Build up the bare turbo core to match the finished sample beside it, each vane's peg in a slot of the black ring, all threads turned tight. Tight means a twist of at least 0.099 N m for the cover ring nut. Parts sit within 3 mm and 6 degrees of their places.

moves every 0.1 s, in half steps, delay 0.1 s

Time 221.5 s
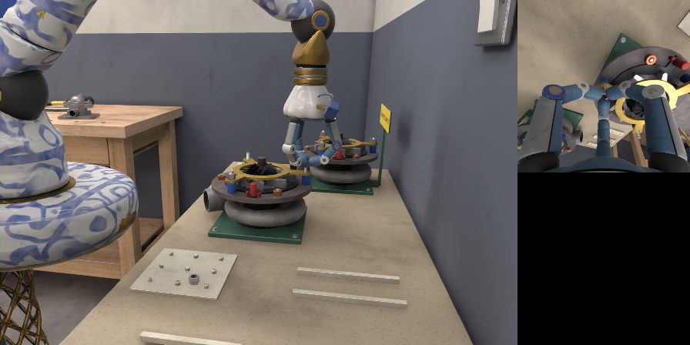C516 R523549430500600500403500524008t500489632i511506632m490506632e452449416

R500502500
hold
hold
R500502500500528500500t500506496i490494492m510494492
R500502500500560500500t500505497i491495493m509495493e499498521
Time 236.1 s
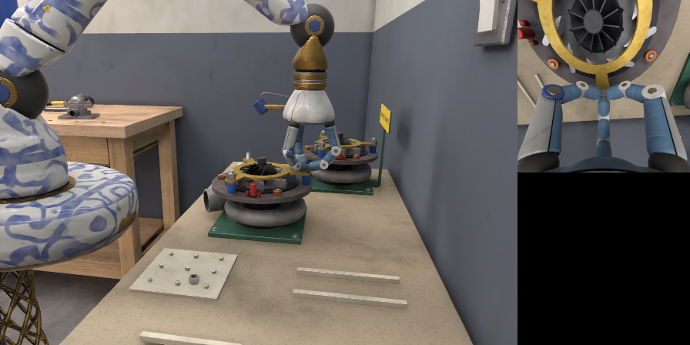C516 R522550430500600500585500553009t500488632i510506632m490506633e451449432

R498498499500622500500
R498500499498622499500
R498500499500622500500
R498498499500620500500
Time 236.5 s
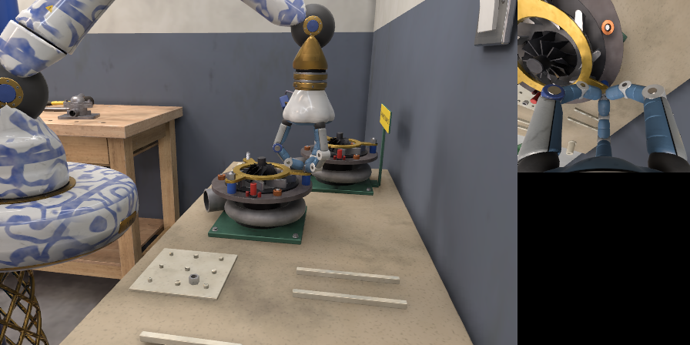C516 R522550430500600500595500469009t500488632i511506632m490506633e450451438

R498500499500620500500
R498500499499620502500e499514538
R498500499499622502500
R500500500498622499500
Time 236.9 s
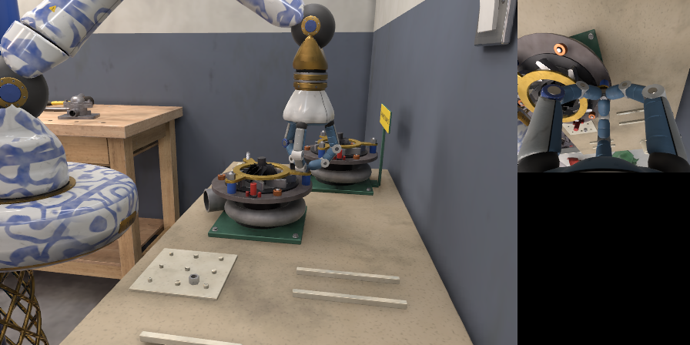C516 R522550429499600500527501404009t500488632i511506632m490506633e450453445

R500498500498620499500
R498500499500620500500
R500500500500622500500
R500500500499622502500e502524537
